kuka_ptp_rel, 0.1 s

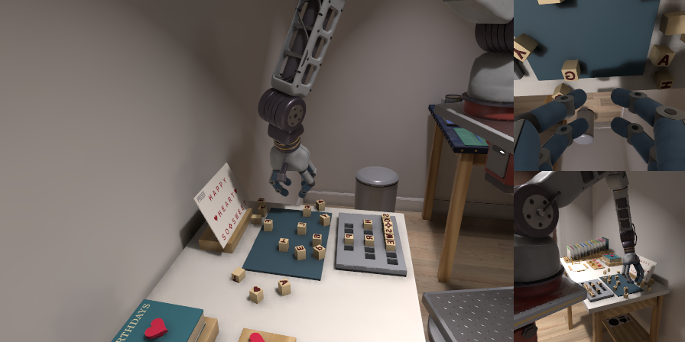R joints -13 56 100 -31 41 59, 705 27 76, -14 -38 -92, 94 -33 0, 25, tips 18 -21 146, 18 20 146, -18 21 146, -18 -21 146. Torso joints 553. Base. Camera 800 862 491, 0 -92 -40, -100 3 -6

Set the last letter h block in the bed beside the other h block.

PTP_REL {A1 2.08, A2 1.02, A3 -2.68, A4 2.07, A5 -0.67, A6 -4.13}
GRIP(25.0)
